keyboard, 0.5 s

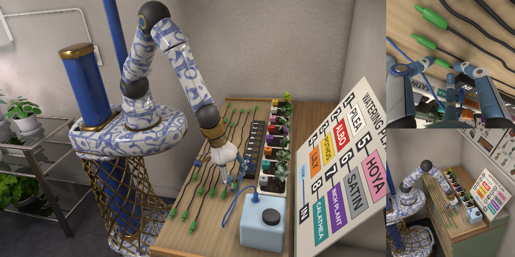R 68 627 724, 28 96 -8, 30 -1 96, 35, tips 0 -45 147, 13 8 147, -14 8 147. Base. Camera 661, -6 50 87, 99 11 0

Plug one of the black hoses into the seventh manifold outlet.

> f2
